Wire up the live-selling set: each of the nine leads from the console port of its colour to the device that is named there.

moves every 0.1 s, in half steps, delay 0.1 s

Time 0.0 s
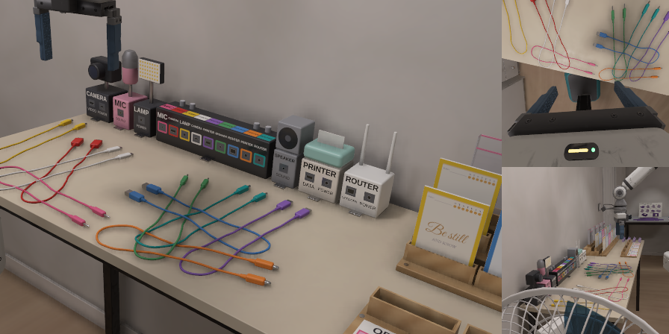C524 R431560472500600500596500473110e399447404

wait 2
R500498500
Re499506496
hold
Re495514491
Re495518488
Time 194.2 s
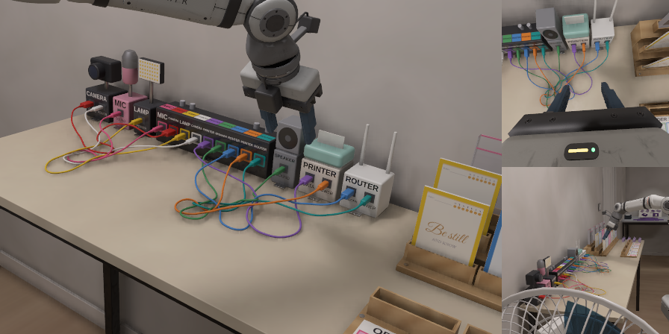C524 R518579460526588539583501444060e418520400

done
